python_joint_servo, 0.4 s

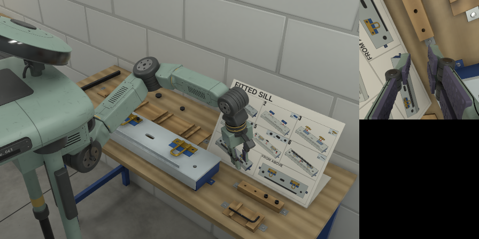R joints -15 110 79 103 80 92 17, 636 -319 124, 20 -7 -98, -94 28 -21, 25. Torso joints 618. Base. Camera -156 -898 976, 54 60 -59, 75 -67 1
arm.servo_j([-0.266, 1.916, 1.378, 1.795, 1.388, 1.602, 0.290])
arm.gripper.move(0.025)
torso.move(0.618)
base.move(0.000, 0.000, 0.000)

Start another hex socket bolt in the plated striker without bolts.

arm.servo_j([0.062, 1.896, 1.511, 1.359, 1.299, 1.676, 0.066])
